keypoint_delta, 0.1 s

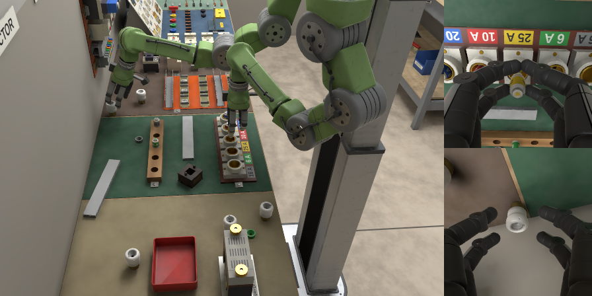R -360 846 1280, -33 94 8, -22 0 -98, 48, tips 18 -32 147, 18 32 147, -18 32 146, -18 -32 146. L 64 831 1103, 0 100 0, 8 0 -100, 0, tips 19 10 143, 18 -4 141, -18 -16 146, -18 16 145. Base. Camera 927, 1 64 77, 100 -2 0

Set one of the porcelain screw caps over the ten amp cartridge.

R496512502499500496501500505t500500500i500500500m500500500r500500500 L499504500500500496499500505t500499499i500502499m500514494r500486494 B500500500
